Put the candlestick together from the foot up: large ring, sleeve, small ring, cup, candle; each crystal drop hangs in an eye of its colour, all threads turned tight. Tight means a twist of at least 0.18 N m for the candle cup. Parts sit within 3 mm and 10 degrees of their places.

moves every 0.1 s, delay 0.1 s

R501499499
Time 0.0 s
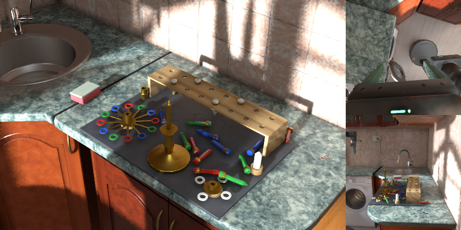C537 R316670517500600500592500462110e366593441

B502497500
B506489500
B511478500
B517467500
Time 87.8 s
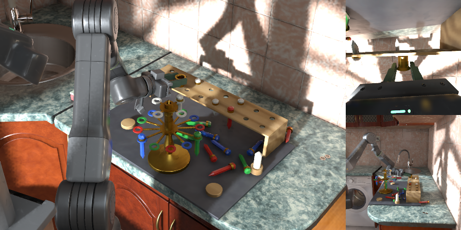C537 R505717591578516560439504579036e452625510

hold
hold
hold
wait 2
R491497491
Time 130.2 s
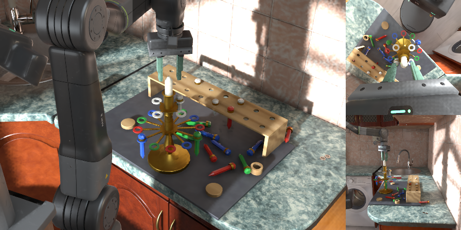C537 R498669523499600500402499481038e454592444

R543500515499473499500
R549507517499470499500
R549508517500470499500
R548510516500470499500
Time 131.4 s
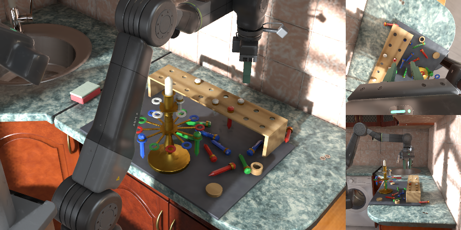C537 R555688543503600499497499400038e488612482

R532537511500470498500
R531538511500470498500
R531538511501469499500
R531538511501470499500
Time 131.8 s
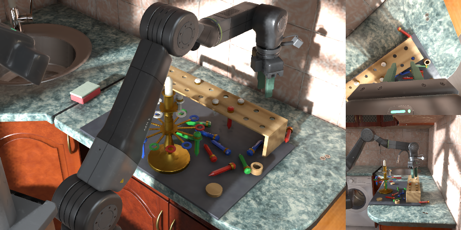C537 R570705548505600502542499409038e500624491

R531538511501470499500
R530538511501470499500
R530539511501470499500
R528538511501471499500
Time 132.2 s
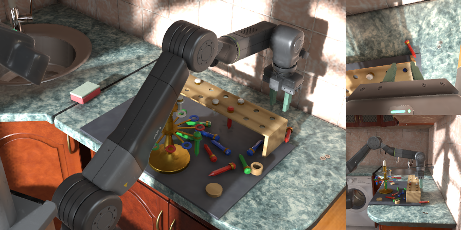C537 R584722553504600505577500437038e512640498

R525537510501474499500
R517531506501483499500
R508524504501492499500
R502512502501497499500
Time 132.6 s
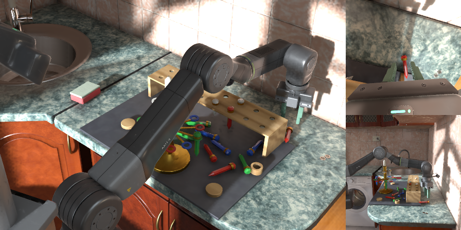C537 R594737557502600507593500464038e519655502

R499504500
hold
R498499499500500500500
R499500500
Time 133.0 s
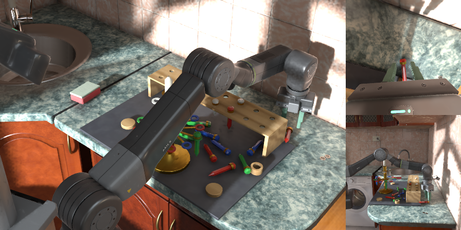C537 R594740557503600507594500466038e519655502

R499506500
R498513500
R498516501
R499514501
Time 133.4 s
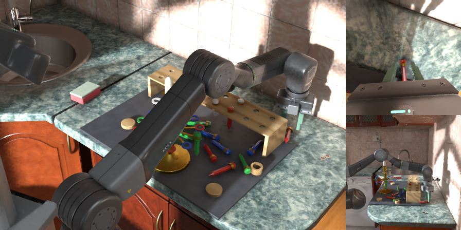C537 R594745558502600507594500466038e520658503

R499508500
R499503499500500500462
hold
hold
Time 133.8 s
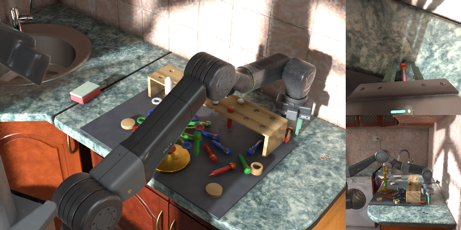C537 R594747558502600507594500466038e520659503

hold
hold
R498499500
R499497500
R505488497
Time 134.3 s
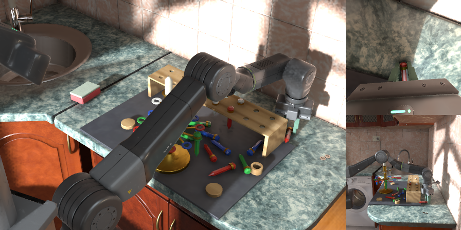C537 R594747558502600507594500466020e520659503

R511477495502499499500
R511464496506497498500
R507454499510495497500
R502446501514493496500
